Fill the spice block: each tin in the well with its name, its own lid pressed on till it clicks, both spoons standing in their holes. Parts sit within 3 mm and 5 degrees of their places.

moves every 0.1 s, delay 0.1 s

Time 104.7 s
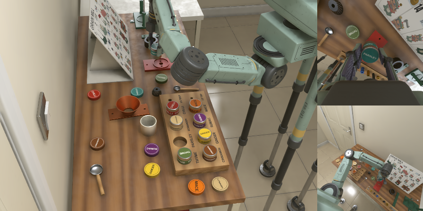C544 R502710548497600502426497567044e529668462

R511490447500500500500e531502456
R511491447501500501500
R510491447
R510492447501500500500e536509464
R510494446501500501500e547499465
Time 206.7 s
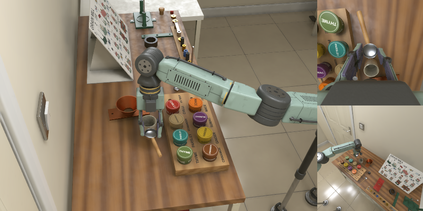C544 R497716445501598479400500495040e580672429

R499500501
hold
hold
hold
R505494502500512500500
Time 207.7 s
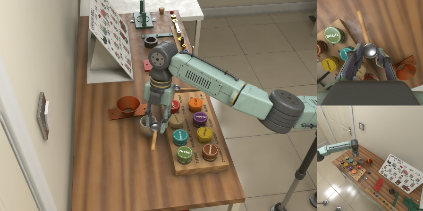C544 R503710449490598484413500549040e587668417

R511492509504535498500
R509493509503534497500e506501489
R508494509503534497500e504500493
R509494509503535496500e502502495
R508495508502535496500e499504498
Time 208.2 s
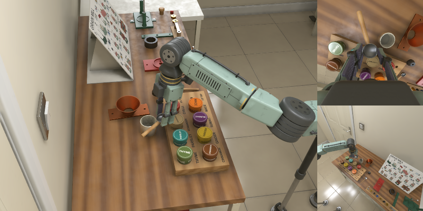C544 R508706454489599497461498592040e590668410

R507495509502535496500e496504502
R507495509501535495500e495504506
R507495508500535494500e493503510
R507496508500535493500e493502513
R507496508499534493500
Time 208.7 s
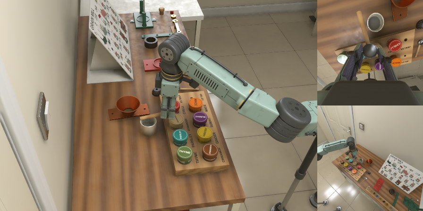C544 R512703458500600503526497597040e587670414

R506496507498535493500
R506496507497535493500
R506496507496535494500e493496520
R505496508495535494500e497489521
R505496508494534494500e499482522
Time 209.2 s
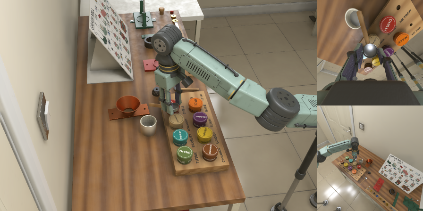C544 R515701462512599493579495561040e583668425

R505496507493533494500e502481521
R505496507492534495500e503482518
R504496507491534496500e503486514
R504495508490534497500e503489510
R503495508489534498500e504490506
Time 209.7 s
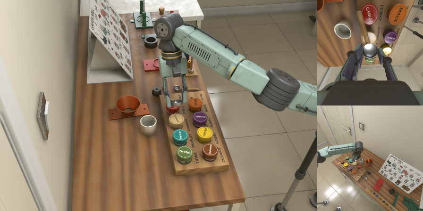C544 R518699466509595469600492502040e585660434

R503496509488534499500e505489502
R503496510487533500500e507488499
R503496510487533502500e509487495
R502495511487533504500
R502495512487533506500e507495486
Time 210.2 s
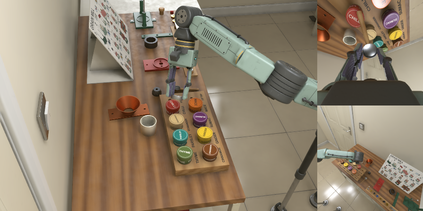C544 R519697472480584449582487445040e589653433

R502495514487532508500e504503482
R501496515486532510500e503507480
R501495517486531512500e502510479
R500495520487530515500e500513479
R500496524488529518500e499515480
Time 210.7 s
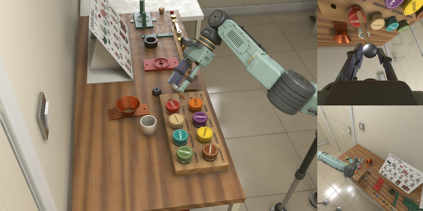C544 R520694481434561456542480411040e590657422

R498498530488527521500e495519486
R497500534489524522500e491523493
R496509531492518521500e488526501
R496516524494511518500e489519506
R497517513497506511500
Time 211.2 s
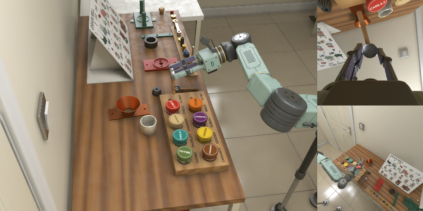C544 R519697496405524479514474405040e585668420

R499513504
R500509500
R499506499
R499504499
R500502499
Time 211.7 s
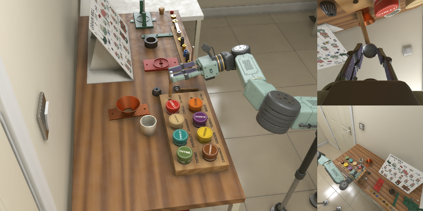C544 R519702497404520481513473404040e584671420

R500501500
hold
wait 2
R501501500499500501500
R501503501
R501505501
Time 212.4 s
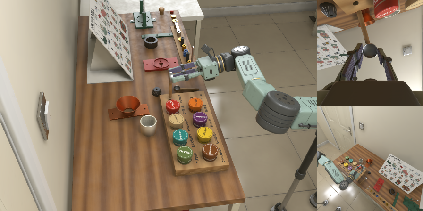C544 R519702498404520481513473405040e584671421

R501506501
R501505501
R500504500
R500504500
R500504500
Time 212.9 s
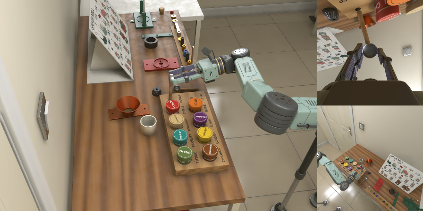C544 R519705498404520481514473405040e583672421

R500503500
R500503500
R500503500
R500504500
R500504500
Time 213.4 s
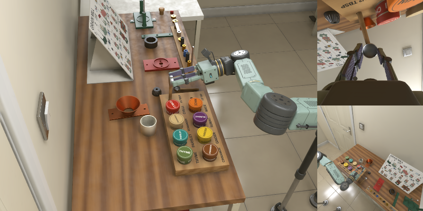C544 R519707498404520481513473405040e583673422

R500505500
R500505500
R500505500
R500506500
R500505500
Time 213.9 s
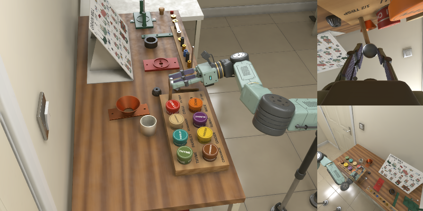C544 R519710498404520481513473405040e582675422

R500504500
hold
hold
R500500500500500501510
hold
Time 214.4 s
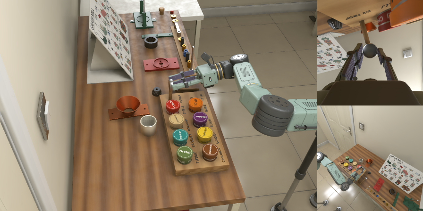C544 R519711498404519481514473405042e582675422

R500500500500500500500
hold
hold
R503496500
R509490502
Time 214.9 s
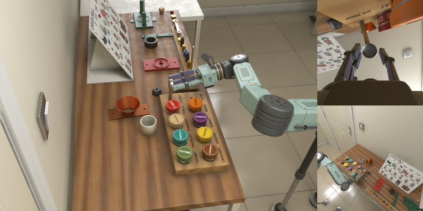C544 R519710498404519481514473405050e582675422

R514487507502499494500
R516487514505499484497
R511493518507499476500
R504502520507499472500
R499507519508499470500
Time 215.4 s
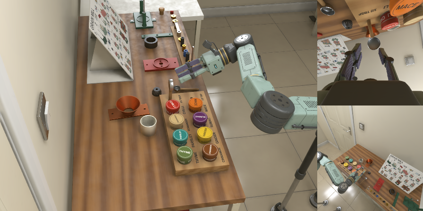C544 R525706505415550482507478403047e581675425

R497509516508498469500
R497509513507499469500e494505516
R498509512507499470500e497495517
R498509512507498470500e496498521
R498509512507498470500e493504527
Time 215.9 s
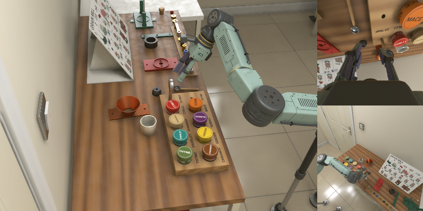C544 R524711513458590489501489401047e578677436

R497512513506499469500e494502532
R495512513505499470500e496500539
R494515514505498471500e497503546
R494519513505498474500e497510550
R495518509503499482500e500512539
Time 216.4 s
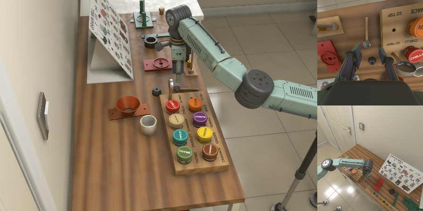C544 R522719520514599498499498400047e575680459

R498515503
R499509500500499499500
hold
hold
hold
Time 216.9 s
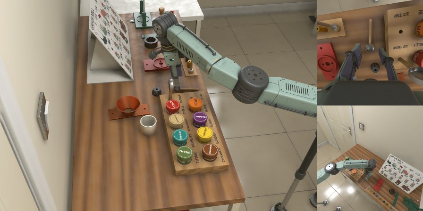C544 R522723521521598499500499400047e575683463

R500501499
R500507500501500500500
R499514500
R499517500
R500517500
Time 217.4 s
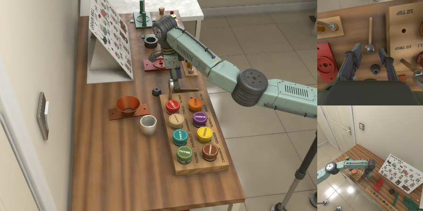C544 R521728521521598500500500400047e574685461

R500515500
R499510500500500500471
R500506500
R500503500
R500501500
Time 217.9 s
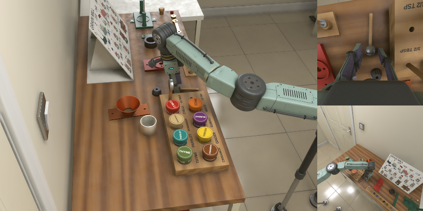C544 R521733521521598500500500400035e574688460

hold
hold
hold
hold
hold
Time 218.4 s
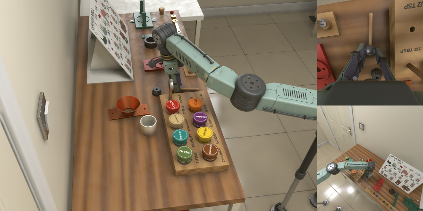C544 R521733521521598500500500400026e574688460

R500492500500500502500
R500482499500500504500
R503471496500499512500e502481475
R505466494500498520500e505473459
R508466490500497527500e509471450
